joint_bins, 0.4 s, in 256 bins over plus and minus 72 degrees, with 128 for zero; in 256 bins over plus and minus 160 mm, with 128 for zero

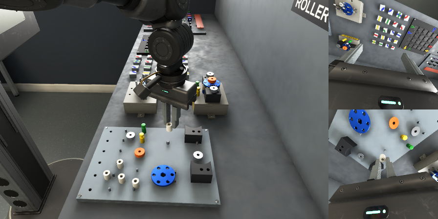R joints 103 22 -120 81 -67 16 94, 600 -233 86, 0 0 -100, -82 58 0, 15. L joints 132 15 -131 76 -74 46 143, 590 229 332, 0 0 -100, 0 100 0, 110. Torso joints 759. Base. Camera 573 -646 449, 2 79 -62, 100 -3 -2

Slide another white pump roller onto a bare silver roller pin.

130 114 139 134 121 127 147 0 128 128 128 128 128 128 128 255 128 128 128 128
